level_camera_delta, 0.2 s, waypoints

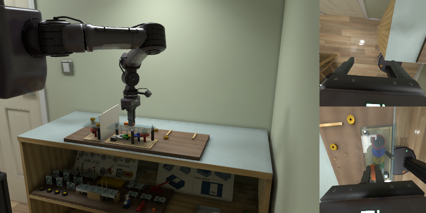R -131 393 1197, 0 100 0, -31 0 -95, 13. L -799 207 1456, 0 100 0, 95 0 -32, 110. Base. Camera 497, 0 25 97, 100 0 0

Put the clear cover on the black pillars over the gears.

R500499500501501500508 L501500500 B500500500
